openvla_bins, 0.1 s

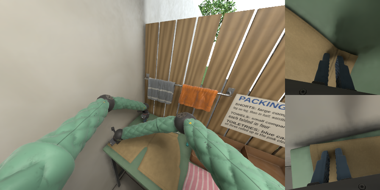R -276 436 889, -46 59 66, 57 -38 73, 13. L 30 315 1124, 0 89 46, 57 -38 73, 13. Base. Camera 819, 0 -89 -46

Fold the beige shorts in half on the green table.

129 128 129 128 128 128 24 127 129 128 129 128 128 24 128 128 128
